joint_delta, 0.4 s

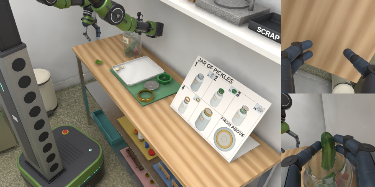R joints 12 34 32 74 -106 -22, 662 -111 225, 51 85 -17, 86 -51 0, 22, tips 0 -20 146, 12 18 147, -12 21 147. L joints 0 30 46 12 -113 -7, 559 165 78, 3 -27 -96, -100 3 -4, 60, tips 0 39 145, 12 -38 147, -12 -38 147. Torso joints 767. Base. Camera -541 -1151 934, 60 49 -63, 63 -78 -1

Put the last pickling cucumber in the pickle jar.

R500502496498501499518t500491499i500509499m500507499 L500500499500500500501t500500500i500500500m500500500 B500500500
